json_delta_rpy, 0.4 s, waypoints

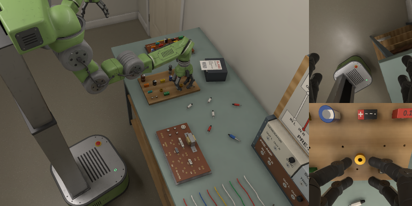R 598 -223 40, -2 -8 -100, 97 -26 0, 25, tips 18 -21 147, 18 21 147, -18 21 146, -18 -21 147. L 441 447 190, 0 0 -100, 80 -60 0, 126, tips 18 74 147, 18 -74 147, -18 -74 147, -18 74 147. Base. Camera -102 -962 1124, 36 52 -77, 82 -58 -1

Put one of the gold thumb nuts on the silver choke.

{"right": {"position": {"x": -0.1, "y": 0.3, "z": -9.3}, "rotation": {"roll": 0.0, "pitch": -0.1, "yaw": 0.0}, "thumb": {"thumb_x": 0.0, "thumb_y": 0.0, "thumb_z": 0.1}, "index": {"index_x": 0.0, "index_y": 0.3, "index_z": 0.1}, "middle": {"middle_x": 0.0, "middle_y": 0.2, "middle_z": 0.1}, "ring": {"ring_x": 0.0, "ring_y": -0.2, "ring_z": -0.2}}, "left": {"position": {"x": 0.4, "y": 0.1, "z": -0.2}}, "base": {"forward": 0.1, "left": 0.0, "turn_left": 0.0}}
